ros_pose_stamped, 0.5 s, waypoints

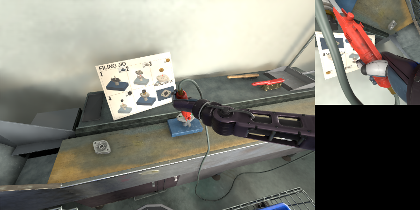R 512 92 267, 85 50 18, -31 75 -59, 0, tips 46 52 79, 22 44 97, 6 25 75, -6 23 78, -16 30 77. Base. Head 22 45. Camera 127 27 572, 66 26 -71, 37 -93 0
pose: {position: {x: 0.5122, y: 0.0919, z: 0.2673}, orientation: {x: -0.354, y: 0.532, z: -0.043, w: 0.768}}
gripper: {position: 0.0000}
thumb: {thumb_x: 0.0458, thumb_y: 0.0515, thumb_z: 0.0786}
index: {index_x: 0.0224, index_y: 0.0440, index_z: 0.0973}
middle: {middle_x: 0.0058, middle_y: 0.0246, middle_z: 0.0755}
ring: {ring_x: -0.0064, ring_y: 0.0230, ring_z: 0.0779}
little: {little_x: -0.0163, little_y: 0.0303, little_z: 0.0770}
base: {forward: 0.0000, left: 0.0000, turn_left: 0.000}
head: {pan: 0.376, tilt: 0.787}

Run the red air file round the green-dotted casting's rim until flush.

pose: {position: {x: 0.5122, y: 0.0941, z: 0.2693}, orientation: {x: -0.362, y: 0.515, z: -0.030, w: 0.777}}
thumb: {thumb_x: 0.0393, thumb_y: 0.0640, thumb_z: 0.0690}
index: {index_x: 0.0178, index_y: 0.0357, index_z: 0.0936}
middle: {middle_x: 0.0049, middle_y: 0.0250, middle_z: 0.0716}
ring: {ring_x: -0.0063, ring_y: 0.0215, ring_z: 0.0742}
little: {little_x: -0.0138, little_y: 0.0273, little_z: 0.0720}
base: {forward: 0.0002, left: 0.0000, turn_left: 0.000}
head: {pan: 0.375, tilt: 0.787}
